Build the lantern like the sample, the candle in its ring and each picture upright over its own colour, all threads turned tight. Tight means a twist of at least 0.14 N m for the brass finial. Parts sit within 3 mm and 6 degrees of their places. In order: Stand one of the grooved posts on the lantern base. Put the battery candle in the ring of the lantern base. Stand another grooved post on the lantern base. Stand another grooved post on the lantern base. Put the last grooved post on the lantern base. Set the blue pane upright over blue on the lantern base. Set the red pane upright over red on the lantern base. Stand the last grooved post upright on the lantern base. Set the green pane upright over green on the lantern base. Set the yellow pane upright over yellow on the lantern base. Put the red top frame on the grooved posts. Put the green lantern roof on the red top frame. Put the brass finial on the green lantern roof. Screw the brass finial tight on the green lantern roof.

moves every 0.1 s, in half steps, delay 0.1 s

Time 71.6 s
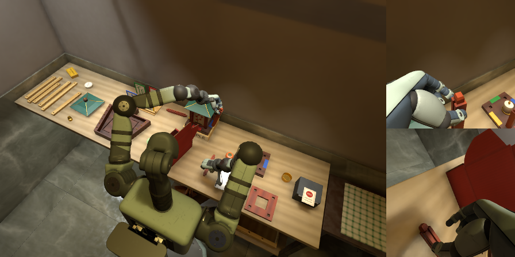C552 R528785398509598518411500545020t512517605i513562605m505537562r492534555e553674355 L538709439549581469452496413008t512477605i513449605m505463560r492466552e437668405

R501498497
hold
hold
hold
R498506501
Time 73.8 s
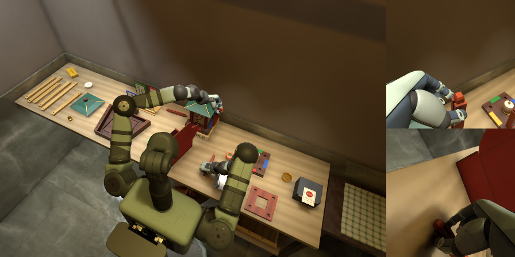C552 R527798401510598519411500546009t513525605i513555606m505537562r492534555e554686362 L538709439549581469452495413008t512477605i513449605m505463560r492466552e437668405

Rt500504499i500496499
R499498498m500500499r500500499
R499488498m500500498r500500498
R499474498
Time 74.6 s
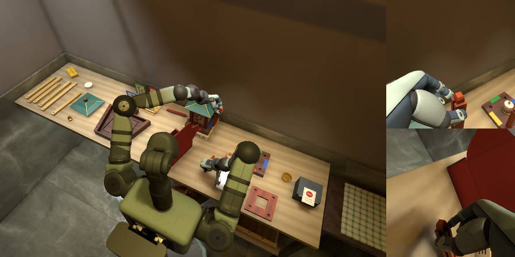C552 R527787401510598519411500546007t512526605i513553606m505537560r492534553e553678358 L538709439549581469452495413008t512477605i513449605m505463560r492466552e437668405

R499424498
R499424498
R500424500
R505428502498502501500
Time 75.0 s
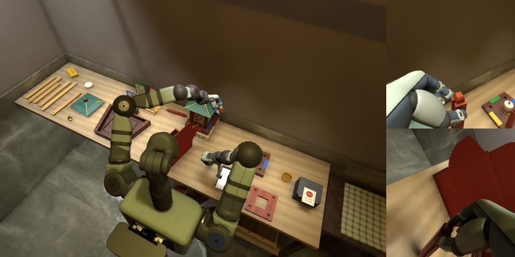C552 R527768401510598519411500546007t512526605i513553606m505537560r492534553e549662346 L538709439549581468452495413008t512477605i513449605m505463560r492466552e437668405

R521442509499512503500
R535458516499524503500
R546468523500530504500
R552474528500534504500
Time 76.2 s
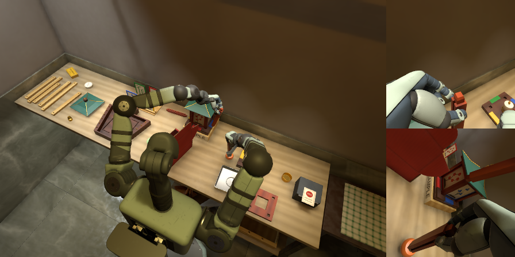C552 R557749417510599509461496592007t512526605i513553606m505537560r492534553e553657337 L538709439549581469452496413008t512477605i513449605m505463560r492466552e437668405

R552494528498536505500
R552498528500536504500
R552502528500536504500
R552506528500536504500
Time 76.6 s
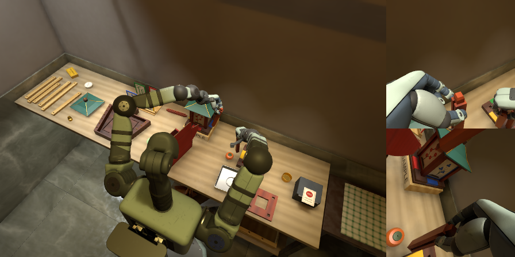C552 R569749424508600505488496599007t512526605i513553606m505537560r492534553e554660340 L538709439549581469452496413008t512477605i513449605m505463560r492466552e437668405

R552508527500536504500
R552510527500536504500
R552510528499536503500
R554510528497536503500
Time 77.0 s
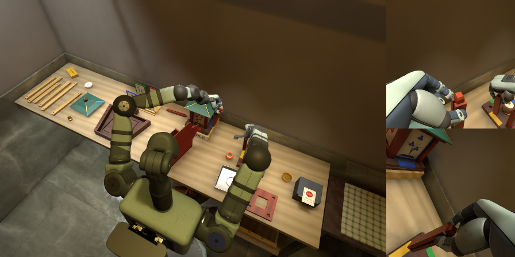C552 R581751431505600502517497599007t512526605i513553606m505537560r492534553e556665346 L538709439549581469452496413008t512477605i513449605m505463560r492466552e437668405

R552510527500534504500
R546510524500532504500
R535506516499524503500
R521502509500514500500
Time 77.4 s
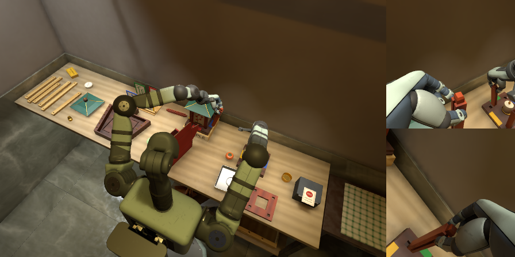C552 R592754437502600500541500591007t512526605i513553606m505537560r492534553e558673352 L539709439549581469452495413008t512477605i513449605m505463560r492466552e437668405

R510500503500506500500
R499498498500502500500
hold
hold
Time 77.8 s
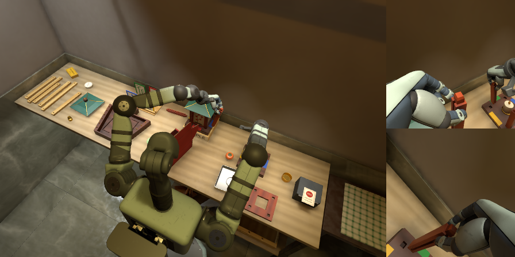C552 R594754438501600499545500589007t512526605i513553606m505537560r492534553e558675354 L538709439549581469452496413008t512477605i513449605m505463560r492466552e436668405

R501510497504498505500
R503522497508498510500
R503526497509498511500
R503524497508498510500
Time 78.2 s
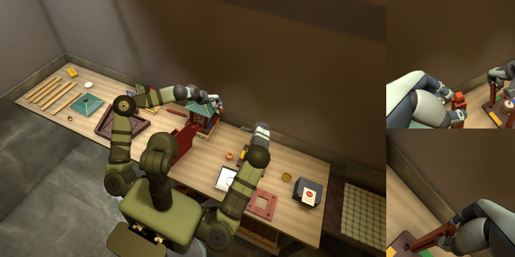C552 R594757438497600503544499590007t512526605i513553606m505537560r492534553e561676353 L538709439549581469452496413008t512477605i513449605m505463560r492466552e437668405

R501512497507498506500
hold
R497498497
hold
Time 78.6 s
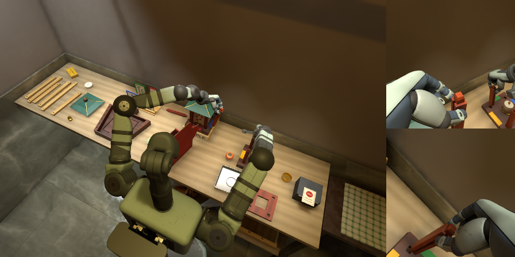C552 R594760438493600507543497590007t512526605i513553606m505537560r492534553e564678352 L539709439549581469452495413008t512477605i513449605m505463560r492466552e437668405

hold
R496502500500502500500
R491506499
R491506499
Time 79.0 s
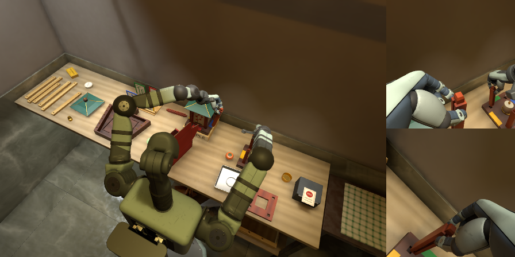C552 R594761438493600507544497590007t512526605i513553606m505537560r492534553e564679353 L539709439549581469452495413008t512477605i513449605m505463560r492466552e437668405

R495506498
R497508499
R499510498
R501506497
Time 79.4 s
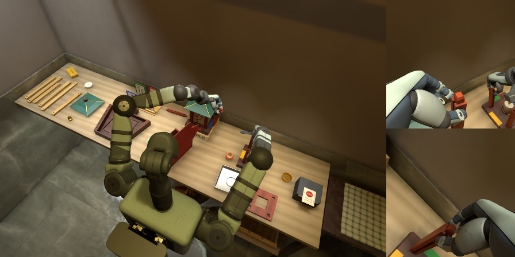C552 R593762438493600506544497590007t512526605i513553606m505537560r492534553e564679353 L538709439549581469452496413008t512477605i513449605m505463560r492466552e437668405

R502504495
hold
hold
hold
hold
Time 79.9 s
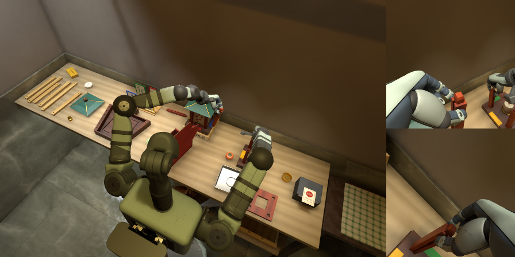C552 R593764438493600507544497590007t512526605i513553606m505537560r492534553e564680353 L538709439549581469452496413008t512477605i513449605m505463560r492466552e437668405

R501504497
R501508497t500503499i500498499
Rt500501500i500499500
Rt500499500i500501500
R499500496
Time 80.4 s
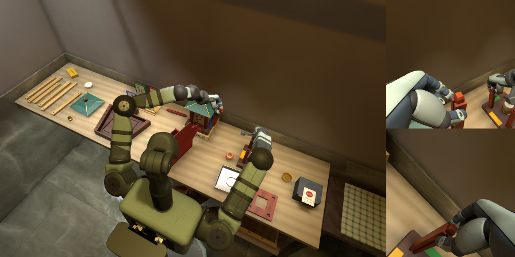C552 R594765438493600507544497590007t512526605i513554606m505537560r492534553e565681354 L538709439549581469452496413008t512477605i513449605m505463560r492466552e437668405

Rt500499500i500501500
Rt500499500i500501500
R499498498t500497500i500503500
Rt500493500i500506500m500500501r500500501
Rt501492500i500507500m500500502r500500502
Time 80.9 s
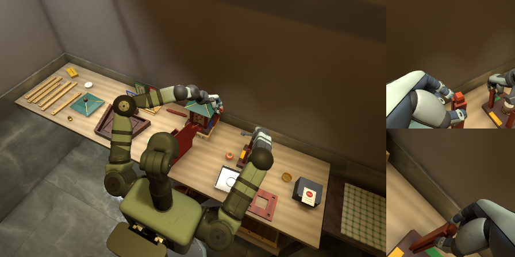C552 R594765438493600506544497590011t512523605i513556606m505537560r492534553e565681354 L538709439549581469452495413008t512477605i513449605m505463560r492466552e437668405

hold
Rr500500502
Rt500500499m500500501
hold
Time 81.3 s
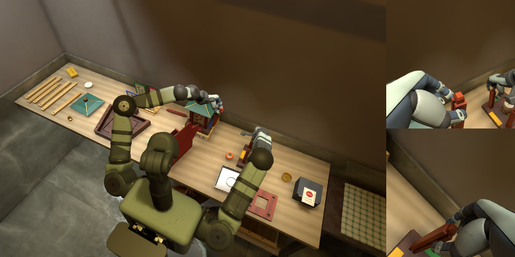C552 R594765438493600507544497590020t513517604i513562606m505537562r492534555e565681354 L538709439549581469452495413008t512477605i513449605m505463560r492466552e437668405

hold
R499496498
R499488498
R499474496
R497452497
R499432496503500503500t500501500i500497499
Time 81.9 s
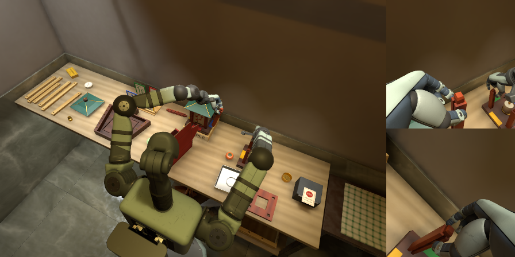C552 R594761438493600507544497590020t513517604i513562606m505537562r492534555e564678352 L539709439549581469452495413008t512477605i513449605m505463560r492466552e437668405

R499412496511500511500t500504500i500494499
R500400496517498517500i500494500
R502396495522498521500t500504500
R504396494524498523500t499500500i500501500
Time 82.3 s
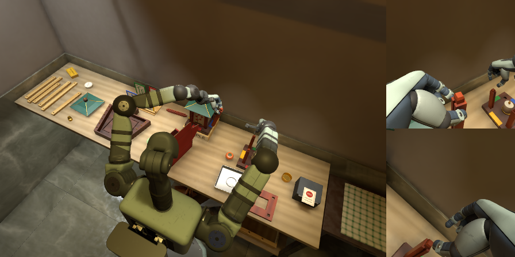C552 R594741438484597516544493590014t513521604i513557605m505537562r492534555e567670343 L538709439549581469452496413008t512477605i513449605m505463560r492466552e436668405

R502398495524498523500t500502500i500498499m500500499r500500499
R502406495522498521500t499500500i500499500m500500501r500500501
R500430496517500515500i500499500r500500501
R499456496510500509500t500502500i500498500m500500499r500500499
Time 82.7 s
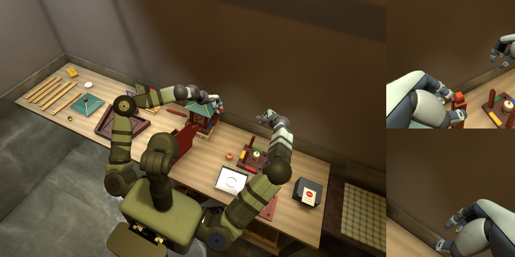C552 R594720438468589532545485588012t513522604i513556605m505537562r492534555e573667333 L539709439549581469452496413008t512477605i513449605m505463560r492466552e437668405

R497478499m500500498r500500498
hold
Rt500500501i500501500m500500501r500500501
hold
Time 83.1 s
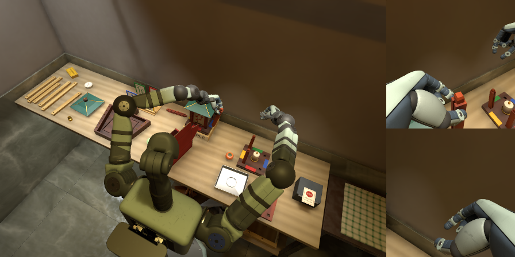C552 R594716438465587534545483588010t513523604i513554605m506537561r492534554e573667332 L539709439549581469452495413008t512477605i513449605m505463560r492466552e437668405

hold
hold
R497498497t500500499
R495498498
hold
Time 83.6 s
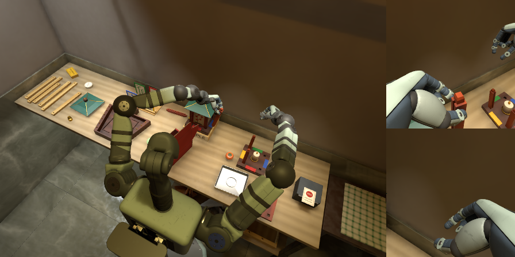C552 R594716438466587534545483588011t512523605i513556605m506537562r492534555e573667332 L539709439549581469452495413008t512477605i513449605m505463560r492466552e437668405

hold
hold
B500500497
B500500489
B500500477
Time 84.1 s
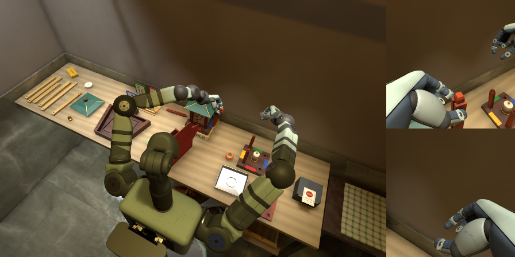C552 R595716437466587534546483587011t513523604i513556605m506537562r492534555e573667332 L539709438549581468451496413008t512477605i513449605m505463560r492466552e437668405

B501500464
B501500454
R500500496 B501501445
B501501437
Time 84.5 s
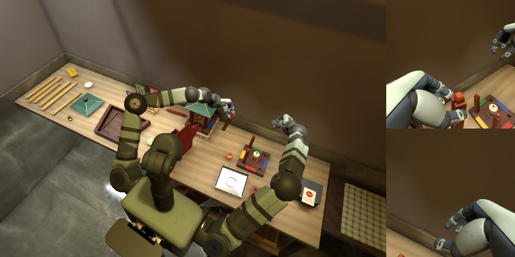C552 R609716422470587538556483581011t513523604i513556605m506537562r492534555e575667322 L555709430545581462441495419008t512477605i513449605m505463560r492466552e447668408

B501500431
B501500428
B501500426
B501500426
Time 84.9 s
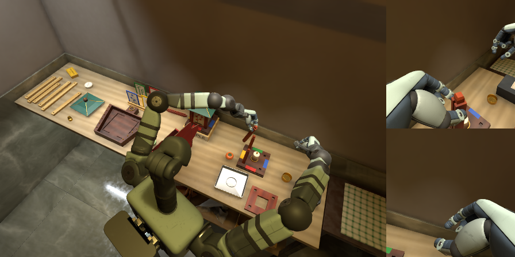C552 R633716385480587544574483565011t513523604i513556605m506537562r492534555e575667295 L582709406534581453423495436008t512477605i513449605m505463560r492466552e474668412

B501501428
R497498499502500499500 B501501432
B501500438
R496498501500500500500 B501500447
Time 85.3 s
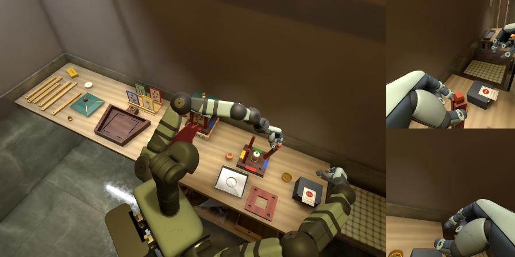C552 R646716350491587548586483548011t513523604i513556605m506537562r492534555e570667274 L600709382524581447411495454008t512477605i513449605m505463560r492466552e496668410

B500500456
B500500466
B500500478
R494498502 B500500491
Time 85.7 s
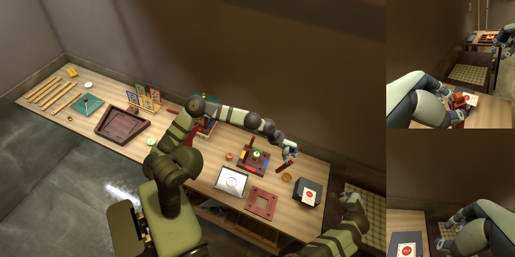C552 R649716332495587549591483539011t513523604i513556605m506537562r492534555e566667265 L607709368518581444407495463008t512477605i513449605m505463560r492466552e506668407

hold
hold
hold
hold
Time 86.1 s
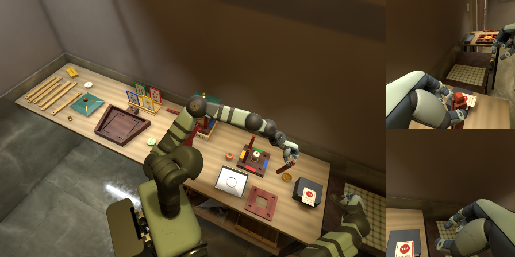C552 R649716331496587549591483538011t513523604i513556605m506537562r492534555e565667263 L607709367518581444407495464008t512477605i513449605m505463560r492466552e507668407

hold
L495510509499494498500
L493524520499488496500
L492546538496480495500
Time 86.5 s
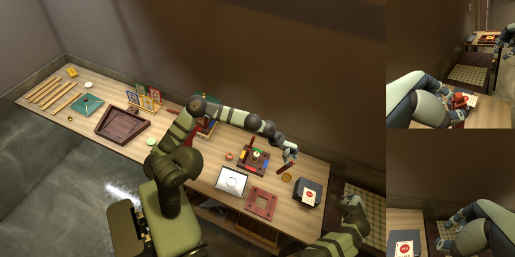C552 R649716331496587549591483538011t513523604i513556605m506537562r492534555e565667263 L607712369521581445408497460008t512477605i513449605m505463560r492466552e506669409

L491566553493472494500
L492576559493468492500
L490578560494466491500
L490578560494464491500
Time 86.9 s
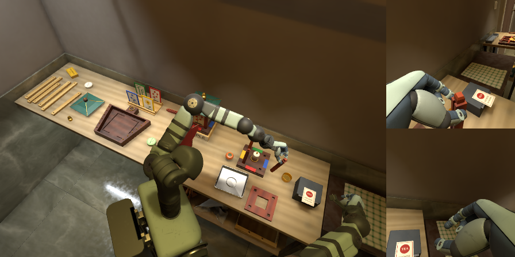C552 R649716331496587549591483538011t513523604i513556605m506537562r492534555e565667263 L606728382538576448420499440008t512477605i513449605m505463560r492466552e504676417

L490578560494464491500
L489580558495464493500
L489580558493464494500
L491576558493466492500e512548519
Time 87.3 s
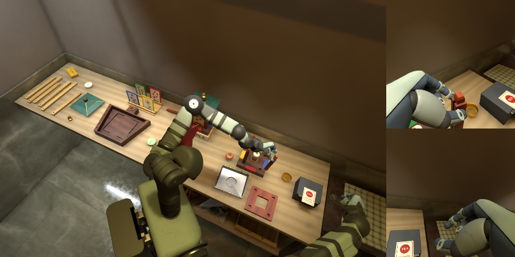C552 R649716331496587549591483538011t513523604i513556605m506537562r492534555e565667263 L605743394554572456437499422008t512477605i513449605m505463560r492466552e504682421

L491570553494470491500e513550516
L492552540498476494500
L494530524499484496500
L497514510
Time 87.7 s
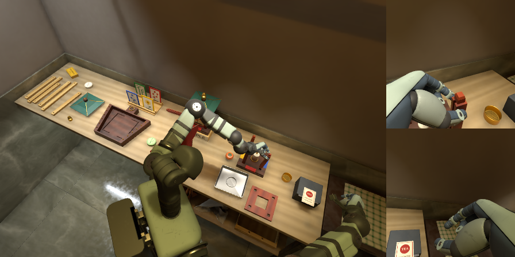C552 R649716331496587549591483538011t513523604i513556605m506537562r492534555e565667263 L604757405566567466455499411008t512477605i513449605m505463560r492466552e506692424

hold
hold
hold
hold
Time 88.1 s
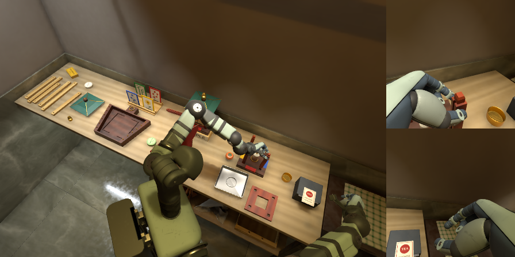C552 R649716331496587549591483538011t513523604i513556605m506537562r492534555e565667263 L604758405566567467456499410008t512477605i513449605m505463560r492466552e506692424

hold
L499496496
hold
L497496499
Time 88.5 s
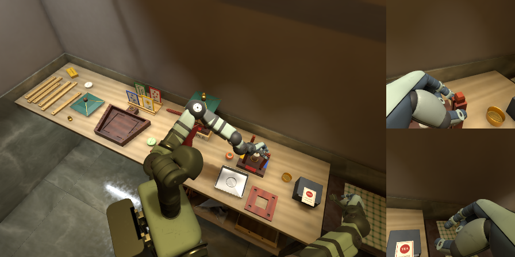C552 R649716331496587549591483538011t513523604i513556605m506537562r492534555e565667263 L604758405566567467456499410008t512477605i513449605m505463560r492466552e507692424

hold
hold
L497512499498502501500
L497524499
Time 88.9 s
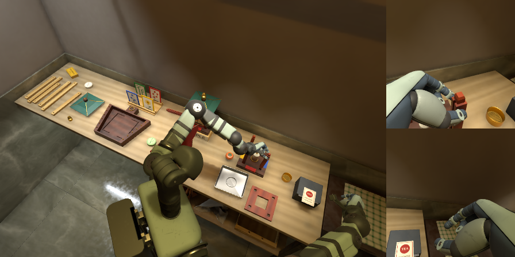C552 R649716331496587549591483538011t513523604i513556605m506537562r492534555e565667263 L604758405566567466455499410008t512477605i513449605m505463560r492466552e506692424

L497524499498502501500
L497518499
L496512500
L494508500
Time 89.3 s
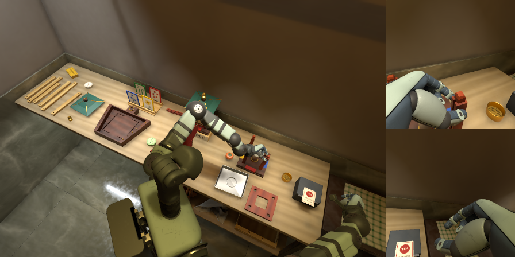C552 R649716331496587549591483538011t513523604i513556605m506537562r492534555e565667263 L604763405565567465454497411008t513477605i514450605m505463560r492466552e507694425

hold
L496504501
L498502501
hold
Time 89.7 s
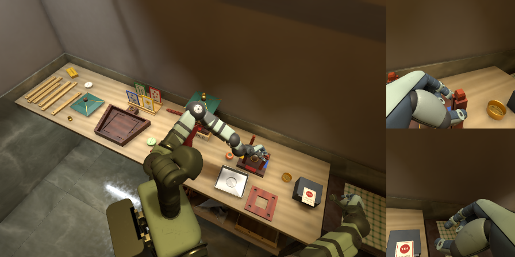C552 R649716331496587549591483538011t513523604i513556605m506537562r492534555e565667263 L603764405565567465454497411008t513477605i514450605m505463560r492466552e507695425

hold
L497492499
L497484499
L499478498
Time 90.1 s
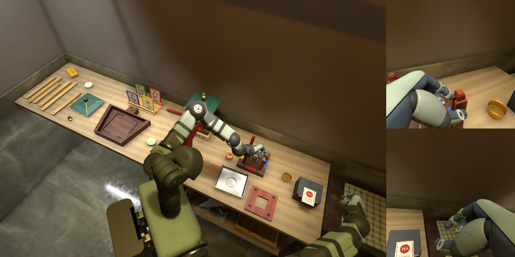C552 R649716331496587549591483538011t513523604i513556605m506537562r492534555e565667263 L603763405565567465454497411008t513477605i514450605m505463560r492466552e507695425

L499478498
hold
L497494499
hold
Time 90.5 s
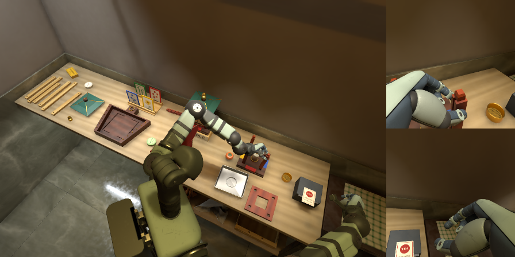C552 R649716331496587549591483538011t513523604i513556605m506537562r492534555e565667263 L603760405565567465454497411008t512477605i513450605m505463560r492466552e506693425

hold
L500510500500498500500
L502520499
L502522499500498500500
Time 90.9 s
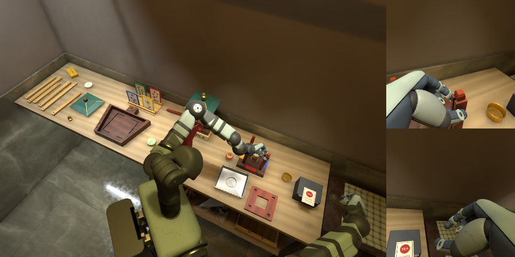C552 R649716331496587549591483538011t513523604i513556605m506537562r492534555e565667263 L604761405565567465455497411008t512477605i513450605m505463560r492466552e507693425

L498520501
L496514500
L496508500
L496502500
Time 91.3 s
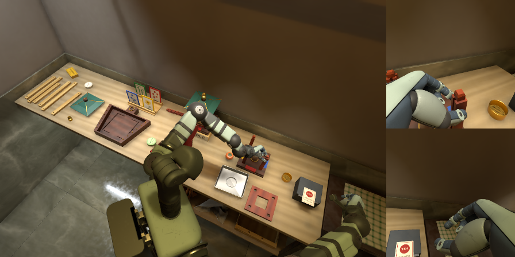C552 R649716331496587549591483538011t513523604i513556605m506537562r492534555e565667263 L604765405566567466456497410008t512477605i513450605m505463560r492466552e508695425

hold
hold
hold
L496502501
L496508501t501497500i500502500
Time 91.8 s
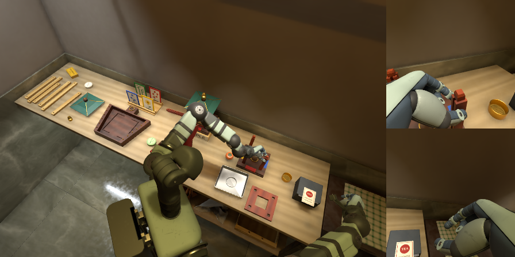C552 R649716331496587549591483538011t513523604i513556605m506537562r492534555e565667263 L604766406566567466456497410008t512477605i513450605m505463560r492466552e508696425

L496506500t500499500i500501500
Lt500501500i500499500
hold
Lt500501500i500499500
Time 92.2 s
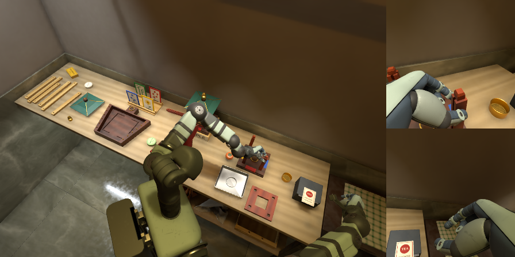C552 R649716331496587549591483538011t513523604i513556605m506537562r492534555e565667263 L603767406566567466456497410009t513477605i513449605m505463560r492466552e508696425

Lt500501500i500499500
Lt500503500i500497500
Lt500506500i500492500m500500501r500500501
Li499491500m500500502r500500502
Lt500503500
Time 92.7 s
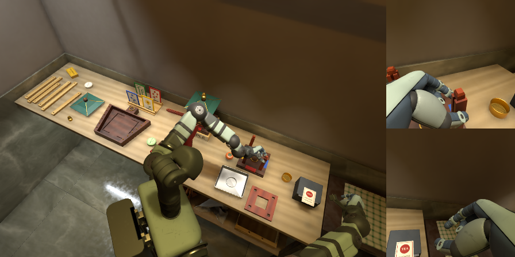C552 R649716331496587549591483538011t513523604i513556605m506537562r492534555e565667263 L603767406566567466456497410015t513481605i514444605m505463560r492466553e508696425

Lr500500502
Lm500500501
L497496499
L497486499
L497474499
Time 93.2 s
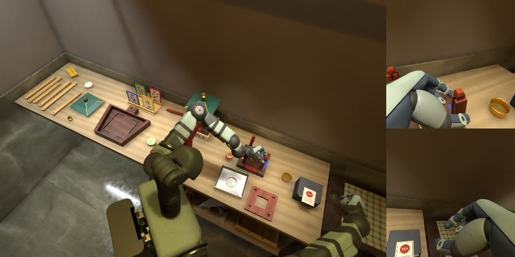C552 R649716331496587549591483538011t513523604i513556605m506537562r492534555e565667263 L603767406566567466456497410020t513483605i513439605m505463562r492466555e508696425

L497452499502500499500
L497432499503504501500t500497500i500502500
L499412498507512506500t500494500i500505500e477458496
L500398500513520512500i500505500e475452493
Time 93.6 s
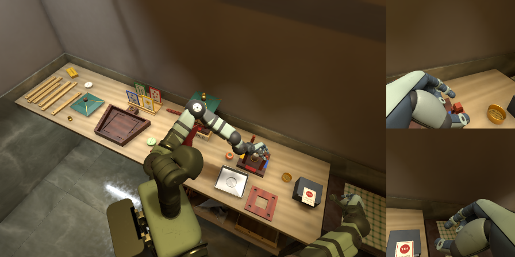C552 R649716331496587549591483538011t513523604i513556605m506537562r492534555e565667263 L603755406564568465453498412018t513482605i513439605m505463562r491466555e504688425

L500392500517526515500t500496499i500504499
L501392497517528515500t500499500i500502500
L501396497517526515500t500497499i500503499
L499404498517524515500m500500499r500500499
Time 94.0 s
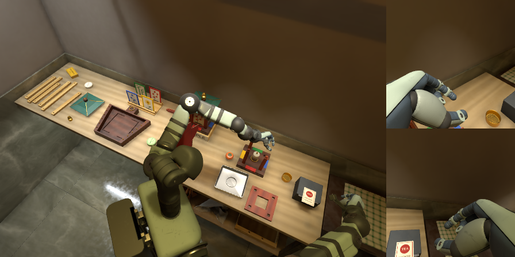C552 R649716331496587549591483538011t513523604i513556605m506537562r492534555e565667263 L603732406549579463437503422011t513478604i513444605m505463562r491466555e499676420

L499428498513518510500t500499500i500501500m500500501r500500501
L499456498507512506500t500499500i500501500m500501500r500500499
L498480501503506503500m500500499
L498494501t500501500i500499500m500500501r500500501
